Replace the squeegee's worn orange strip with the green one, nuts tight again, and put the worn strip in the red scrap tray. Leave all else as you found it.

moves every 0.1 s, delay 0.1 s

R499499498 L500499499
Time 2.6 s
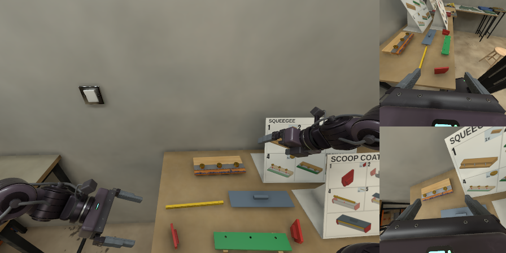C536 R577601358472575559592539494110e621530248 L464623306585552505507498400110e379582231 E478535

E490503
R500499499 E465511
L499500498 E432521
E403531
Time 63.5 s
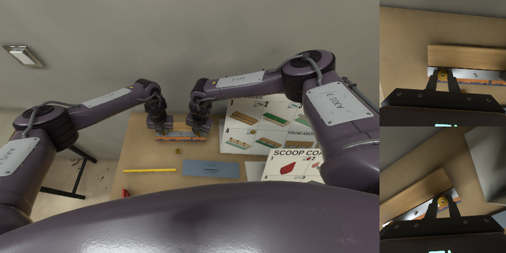C560 R511678340500600500597500476025e565562317 L469678341500600500599500517023e422581291 E492560

R500499499500445500500 L500500498500446500500
R500499499500446500500e494497501 L500499498500446500500
R500499499500446500500e497501500 L500500499500446500500
R500499499500445500500e497502500 L501500499500446500500
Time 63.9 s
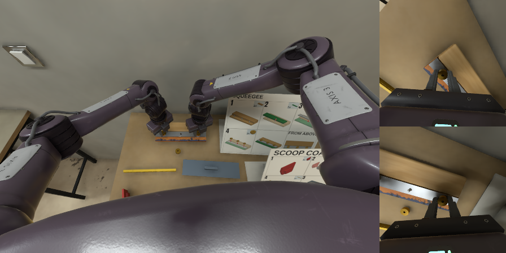C560 R512678340500600500583500556025e562558317 L469678341500600500553500585023e422587288 E492560

R500499499500445500500e497501500 L501500499500445500500
R500499499500446500500e497500500 L501500499500445500500
R500499499500446500500e498502500 L501500499500446500500
R500499499500446500500e498502500 L501499499500446500500
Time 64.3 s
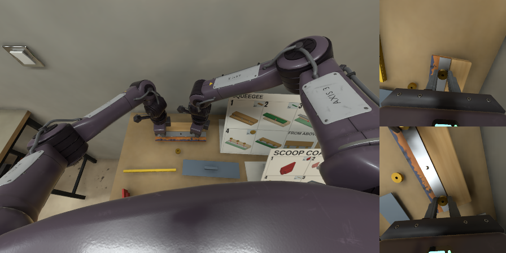C560 R512678341500600500514500599025e562558317 L469678341500600500473500596023e424592286 E492560

R500499499500445500500e498503500 L501500499500446500500
R500499499500448500500 L501500499500448500500
R500499498500460500500 L501500499501460500500
R500499498500474500510 L501500499501474500511
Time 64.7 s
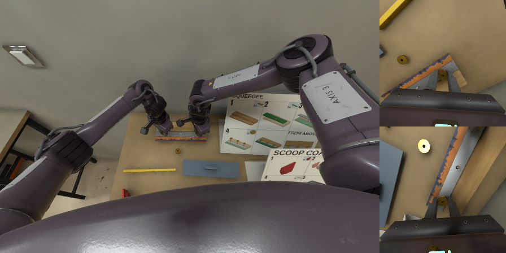C560 R512678341500600500443500582025e561556318 L469678341500600500415500552023e425596283 E492560

R500499498500487500500 L501499499500487500500
hold
hold
hold
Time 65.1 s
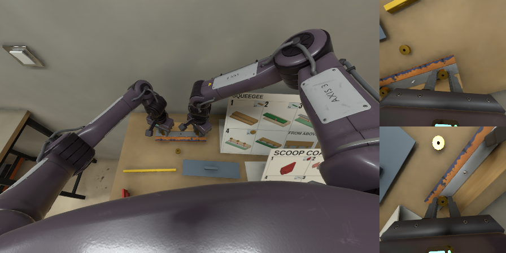C560 R511678340500600500434500575035e560555318 L469678341500600499409500542034e426596283 E492560

hold
R500499500500504500500 L500499498501504500500
R500499500500521500500 L499499499501521500500
R501500499500539500500 L499500499500539500500
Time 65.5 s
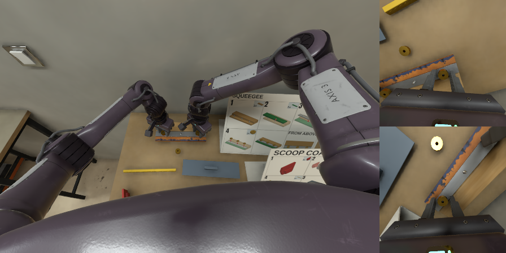C560 R511678341500600500445500584035e561557318 L469678341500600500416500555034e425596283 E492560

R501500498500549500500 L500499499500549500500
R501499499500553500500 L501499498500553500500
R501499499501554500500 L501499499500554500500
R501500499501554500500 L500499499500554500500
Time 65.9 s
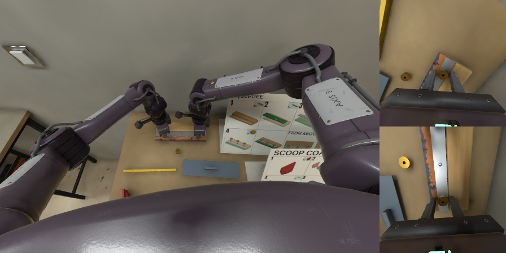C560 R512678340500600500521500598035e566564316 L469678341500600500480500598034e423592286 E492560

R500500499500554500500 L499499499500554500500
R500500499500554500500 L499499499500555500500
R500499499500554500500 L500499499500555500500
R500499499500554500500 L500499498500554500500
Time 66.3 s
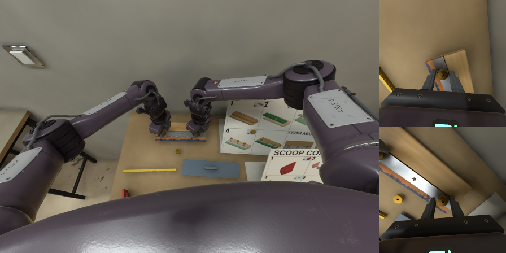C560 R512678340500600500586500550035e570571313 L469678341500600500559500581034e422587288 E492560

R500500498500555500500 L500499498500554500500
R500500498500555500500 L500499499500554500500
R500499499500554500500 L500499499500554500500
R500499499500554500500 L501499499500555500500
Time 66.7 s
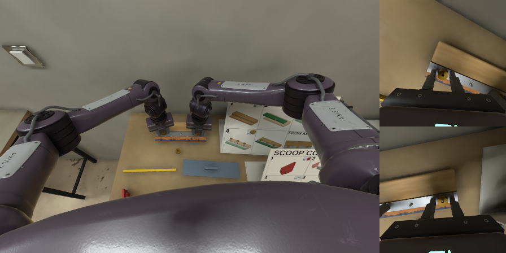C560 R511678340500600500595500469035e572577310 L469678341500600500599500510034e422582291 E492560

R500500499500554500500e499510495 L500499499500555500500
R500500499500554500500 L500499499500554499500
R500499499500554500500 L500499498500554500500
R500499498500555500500 L500499498500554500500
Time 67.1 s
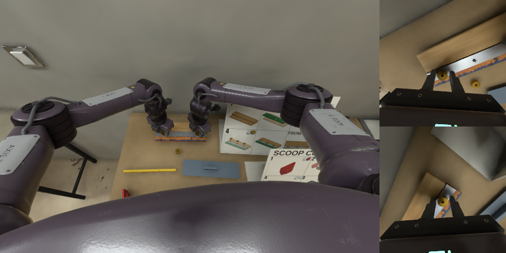C560 R512679340499600500541500409035e573583308 L469679341500600500574500433034e422576294 E492560

R500499498500555500500 L500499499500554500500
R500500499500554500500 L499499499500555500500
R500500499500554500500 L500499499500555500500
R499499498500552500478 L500499499500552500479
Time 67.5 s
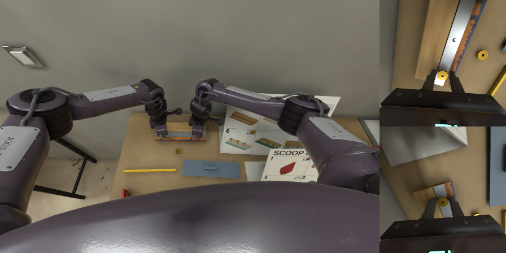C560 R512679341500600500459500409035e573589304 L469679341500600500499500400034e424570297 E492560

R499499498500540500500 L500499498500539500500
R500499499500526500500e496502500 L499499498500525499500
R500499499500512500500 L499499499500513499500
R500499499500503500500
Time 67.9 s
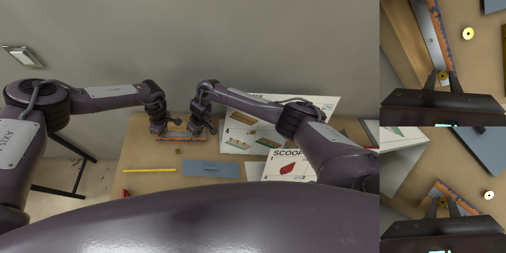C560 R511679340500600500425500434025e573591303 L469679341501600500457500410023e425566298 E492560

hold
hold
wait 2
R500499499500480500500 L500499499500479500500
R500499499500459500500 L500499499500458500500
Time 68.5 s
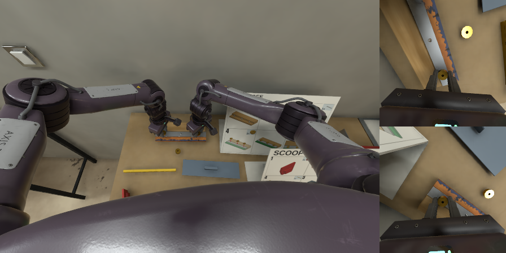C560 R511679340500600500433500425025e573590303 L469679341500600500469500405023e424567298 E492560

R500499499500450500500 L500499499500450500500
R500499499500447500500 L500499499500447500500
R500499499500446500500 L500499499500446500500
R500499498500446500500 L500499498500446500500
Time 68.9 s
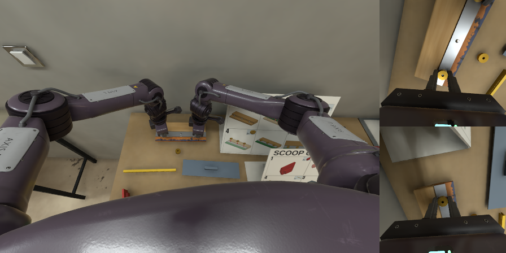C560 R512679340499600500507500400025e573585306 L469679341500600500547500412023e423574295 E492560

R500499498500445500500 L500499498500446500500
R500499498500445500500e494485510 L500499499500446500500
R500499498500445500500 L500499499500445500500
R500499498500446500500 L500499499500445500500
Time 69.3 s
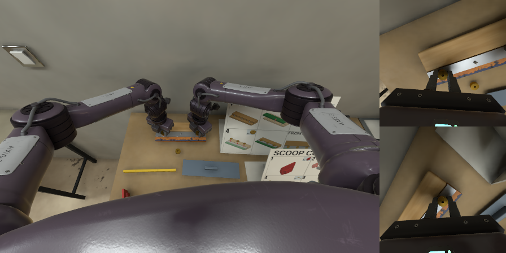C560 R512678340500600500579500439025e572579310 L469678341500600500597500476023e422580292 E492560

R500499498500446500500 L500499499500446500500
R500499498500445500500 L500499498500446500500
R500499498500445500500 L501499498500446500500
R500499499501446500500 L501499498500445500500
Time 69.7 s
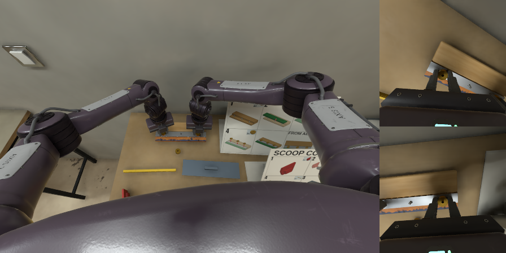C560 R511678340500600499598500518025e570574312 L469678341500600500583500555023e422585289 E492560

R500499499501446500500 L501499498500445500500e504508496
R500499499500445500500 L501499499500446500500
R500499499500445500500e489484506 L500499499500446500500
R500499499500446500500 L501499499500445500500
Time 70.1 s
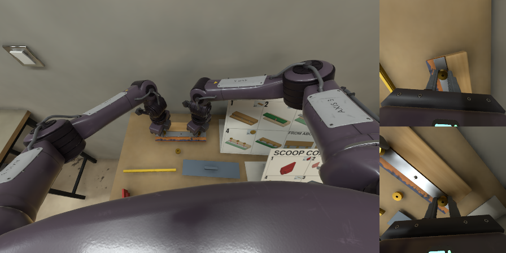C560 R511678340500600500553500585025e568567315 L469678341500600500514500599023e423589287 E492560

R500499499500446500500 L501499499500445500500
R500499499500446500500 L501499499500446500500
R500499499500446500500 L500499499500446500500
R500499499500448500500 L500499499500448500500
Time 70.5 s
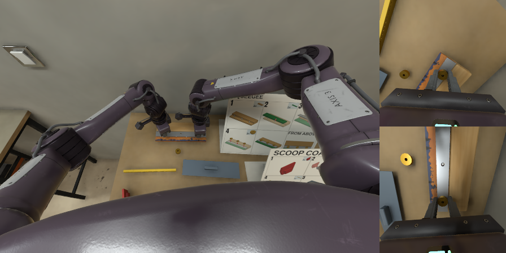C560 R511679340500600500473500596025e563561317 L469679341500600500436500577023e425594284 E492560

R500499499500460500500 L501499498500460500500
R501499499500474500510 L501499498500474500511
R500499499500487500509 L500499499500488500500
L500499499500497500500
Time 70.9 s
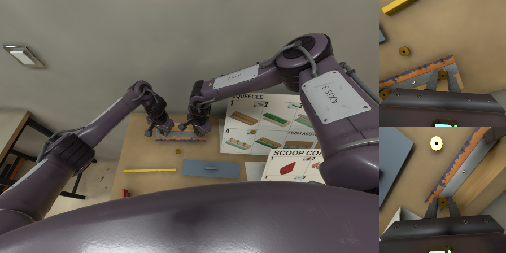C560 R512678340500600500434500575025e561557318 L469679341500600500410500543023e426597282 E492560

hold
hold
hold
R500499499500503500500 L500499498500503500500
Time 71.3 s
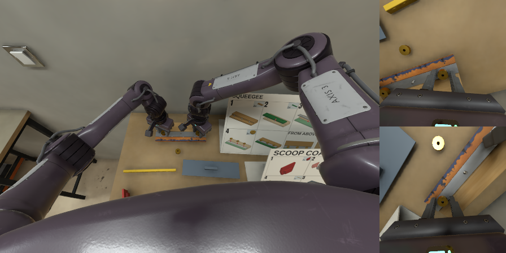C560 R511678340500600500434500575034e561557318 L469678341500600500410500543034e426597282 E492560

R501499499500520500500 L500499498500520500500
R501499499500539500500 L500499499501539500500
R501500499500550500500 L500499499501549500500
R501500499500553500500 L500499499500553500500
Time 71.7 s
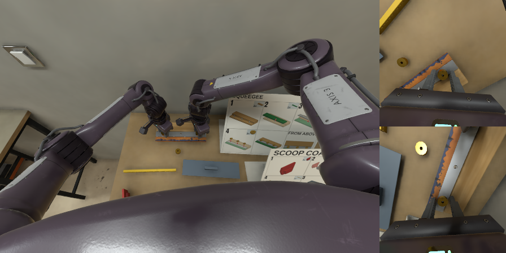C560 R511678340500600500479500598034e564561317 L469679341500600500441500581034e424594284 E492560

R501500499500554500500 L500499499500554500500
R500499499500554500500e505514496 L500499499500554500500
R500499498500555500500 L500499498500555500500
R500499499501554500500 L500499498500555500500
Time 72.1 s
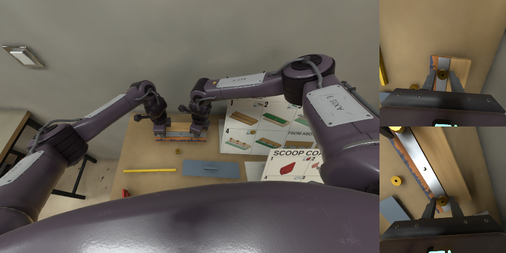C560 R511678340500600499559501581034e568568315 L469679341500600500521500598034e423589287 E492560

R500500499500554499500 L500499499500554500500
R500500499500555500500 L500499499500554500500
R500500498500554500500 L500499499500554500500
R500499499500554500500 L500499499500554500500
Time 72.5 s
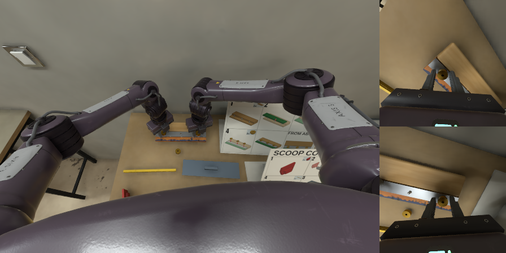C560 R511679340500600499599500511034e571575312 L469679341500600500587500550034e422584290 E492560

R500499499500554500500 L500499499500554500500
R500499498500554500500e499511496 L500499499500554499500
R500500498500554499500 L500499498500555499500
R500500499500555500500 L499499498500555500500
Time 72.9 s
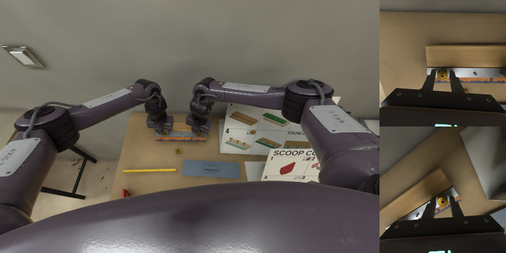C560 R511679340500600500574500433034e572580309 L469679341500600500595500469034e422579293 E492560

R500499499500555500500 L499499499501554500500
R500499499500554500500 L500499499501554500500
R500499499500554500500 L500499498500554500500
R500500499500554500500 L500499499500554500500
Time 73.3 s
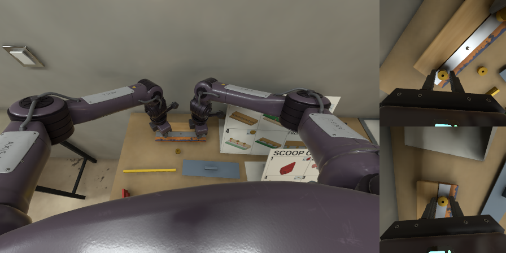C560 R511678340499600500500500400034e573586306 L469679341500600500540500409034e423573295 E492560

R500500498500554500500 L500499499500554500500
R499499498500552500479e496508496 L500499499500552500479
R500499499500540500500 L500499499500540500500
R500499499500526500500 L499499499500526500500
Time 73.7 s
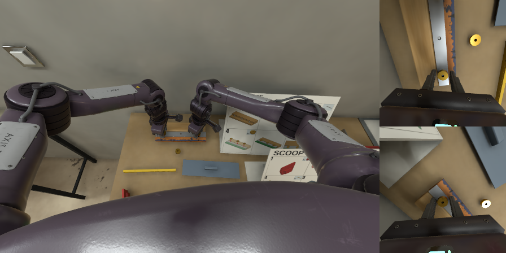C560 R511679340499600500432500426034e573590303 L469679341500600500468500405034e425567298 E492560

R500499498500512500500 L500499498500513500500
R500499499
hold
hold
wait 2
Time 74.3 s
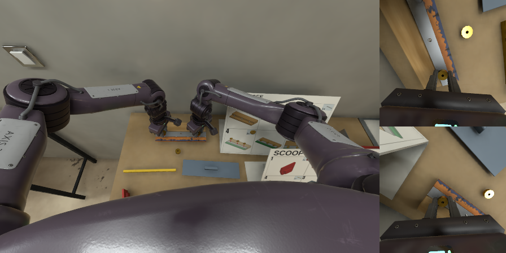C560 R512679340499600500425499434025e573591303 L469679341500600500457500410023e425566298 E492560

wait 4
R500499499500480500500 L501498499500480500500
R500499499500460500500 L501498499500459500500
R499499499500451500500 L500498499500449500500
R499499499501447500500 L500498499500446500500
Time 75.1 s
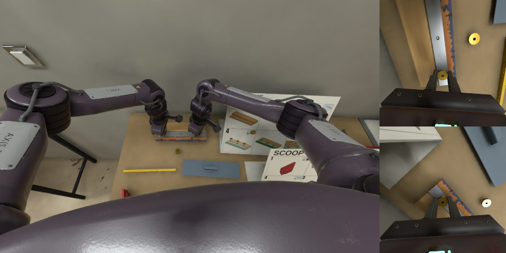C560 R512679340500600500456499410025e573588305 L469679341500600500496500400023e424571297 E492560

R499499499501445500500 L500498499500445500500
R499499498500445500500 L500498499500445500500
R499499498500445500500 L500498499500445500500
R499499498501446500500e496486509 L500498499500445500500
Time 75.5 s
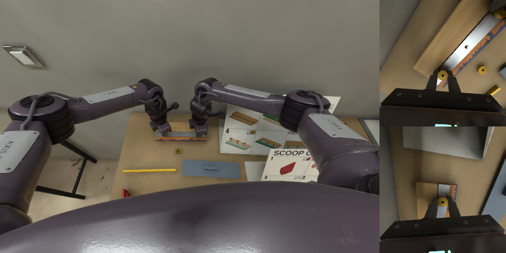C560 R512679340500600500538500407025e573583307 L469679341500600500572500430023e422577294 E492560

R499499498500446500500 L501498499500446500500
R499499498500445500500 L501498499500446500500
R499499498500445501500 L500498498500445500500
R499499498500446500500 L500498498501445500500
